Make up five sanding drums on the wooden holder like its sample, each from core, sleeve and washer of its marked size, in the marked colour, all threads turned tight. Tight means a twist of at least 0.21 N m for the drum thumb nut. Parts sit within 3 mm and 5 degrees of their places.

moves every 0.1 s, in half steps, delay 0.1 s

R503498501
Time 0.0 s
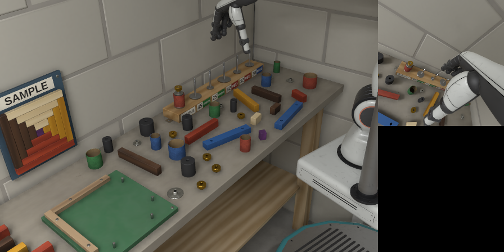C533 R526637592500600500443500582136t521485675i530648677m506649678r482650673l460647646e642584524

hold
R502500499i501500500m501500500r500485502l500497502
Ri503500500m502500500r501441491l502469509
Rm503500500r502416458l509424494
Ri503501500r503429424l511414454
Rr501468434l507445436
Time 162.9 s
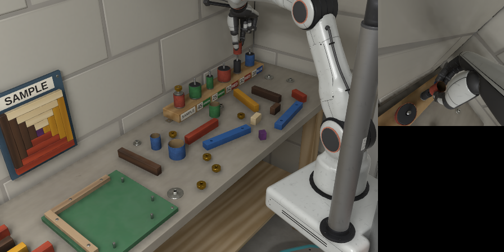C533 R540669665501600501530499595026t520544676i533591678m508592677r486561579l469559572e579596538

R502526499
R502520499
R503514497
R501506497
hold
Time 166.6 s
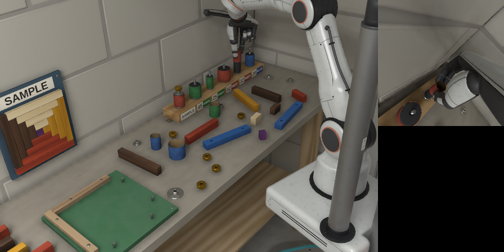C533 R539678665500600504530496595026t521544676i533591678m508591677r486561579l469559572e579596538

R502508499
R501508497
R502508499
R502508499
R502508499
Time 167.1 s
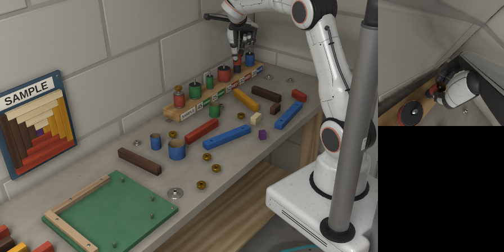C533 R540681665500600504530496595026t521544676i533591678m508591677r486561579l469560572e578596538

R502510499
R502510499
R502508499
R500508500
R500510500
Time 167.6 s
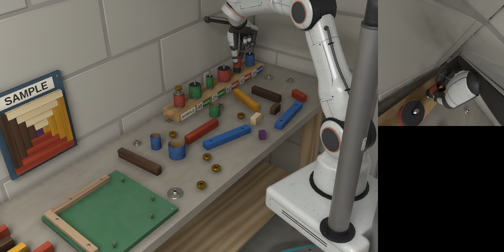C533 R540684665500600504530496595026t521544676i533591678m508591677r486561579l469559572e578596539

R502510499
R502508499
R500508500
R500510500t501518495m500492498
R500510500
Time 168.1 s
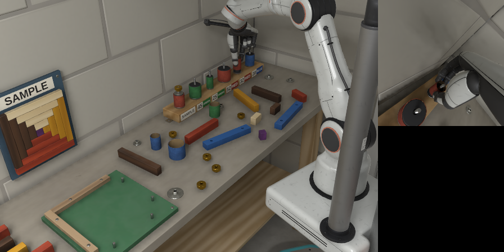C533 R540687665500600504530496595026t521544676i533590678m508591677r486561579l469559572e578597539

R502510499
R502508499
R502508499
R500508500
R500506500
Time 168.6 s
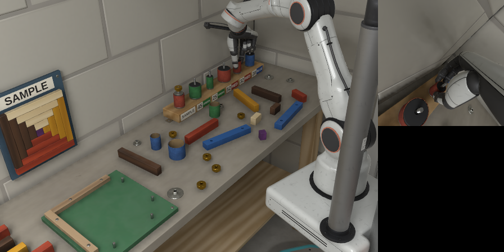C533 R540690665501600504530496595026t521544676i533590678m508591678r486561579l469560572e578597540

hold
hold
R502498499
hold
hold
hold
R502498499
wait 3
Rt502516496i499492498m500493497
Rt501507498i500497499m500497499
Rt500499500i500501500m500501500
Rt500499500
Rt500499500i500502500m500502500r501500500l499500500
Rt500499500i500502500m500502500
Rt500496500i500505500m500505500r500500501l500500501
Rt500494500i500505500r500496504l501500504
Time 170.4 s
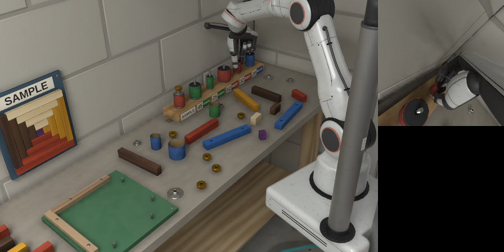C533 R540690665500600504530496595031t520541677i533593678m508593678r487561579l468559572e578597540

Rt501495500i500503500r499497509l501498505
R501498497t501498500r499498506l502497508
Rr500499504l501498505
Rr500500503l500500504
Rl500500502
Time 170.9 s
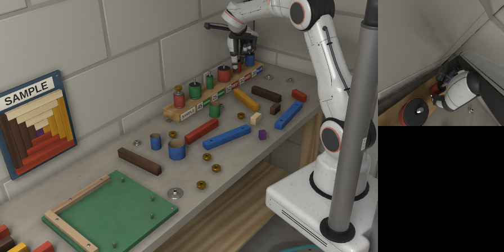C533 R540690665500600505530496595041t521535677i533597678m508597678r486557587l469557580e578597540

Rr500500503l500500502
Rr500500503
Rr500500503l501499502
R500486500r500500503
R502470499
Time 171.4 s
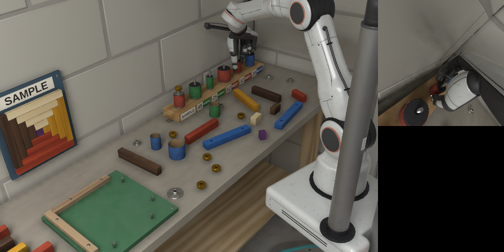C533 R540690665500600505530496595041t521535677i533597678m508597678r486557592l469557583e578597540

R511454500
R522446501
R545452505
R570466506
R578480506
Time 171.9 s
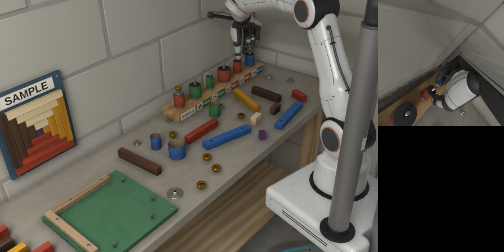C533 R545679666500600505530495595041t521535677i533597678m508597678r486557594l470556584e581595537

R570484506
R554490505
R540494503
R522496501
hold
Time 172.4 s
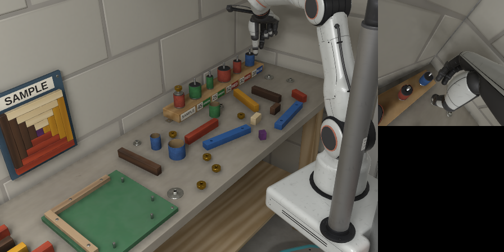C533 R562675668500600504530496595041t521535677i533597678m508597678r486557594l470556584e587593535

hold
hold
Ri500502501
Rt500491502i499512503m500491495
Rt499474503i495527503m499471473
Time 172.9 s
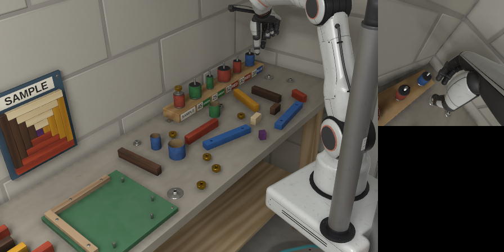C533 R563675668500600504530496595041t521535677i534599678m508597678r486557594l470556584e587593535

Rt500459500i494541499m499466448
Rt501460497i491536496m500477439
Rt501473496i494522496m501496462
Ri494509497m502499484
Rm501500494
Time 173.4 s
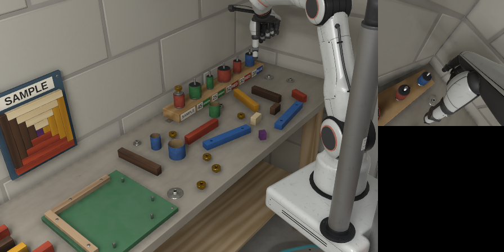C533 R562675668500600505530496595097t522486676i524647677m508563611r486557594l470556584e587593535

hold
Ri500501500
Rt500503501i501498501
R503502497t499512502i500487502
R506506498500502500500t500517502i500482502
